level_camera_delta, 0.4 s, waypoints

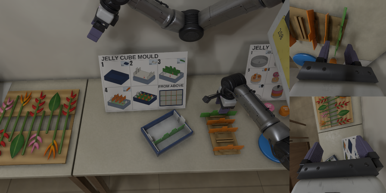R -195 501 673, -60 78 -16, -3 17 99, 94. L 349 854 555, 0 100 0, -6 0 100, 44. Base. Camera 960, -1 81 59, 100 2 0

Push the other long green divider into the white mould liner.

R500500500 L506509503500501500500 B500500500
